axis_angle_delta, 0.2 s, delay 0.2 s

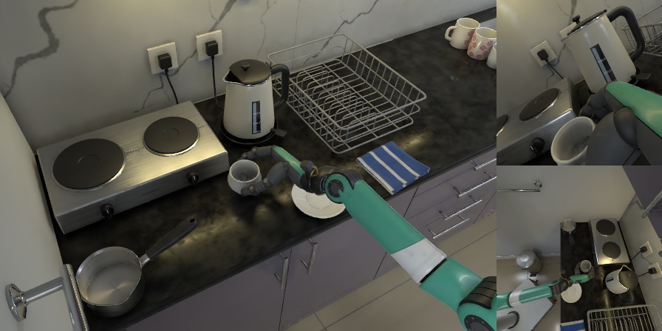R 669 -295 66, 83 30 -48, 34 -94 0, 77, tips 21 9 153, 30 105 155, 5 108 154. Camera 466 386 873, 19 -65 -73, -96 -29 1

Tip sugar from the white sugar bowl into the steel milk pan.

position: 3.0 4.1 6.9; rotation: -0.83 0.30 0.47 7.1; gripper: 6.2; thumb: 0.2 2.8 -0.3; index: 0.0 -1.9 -0.1; middle: 0.0 -1.0 -0.1
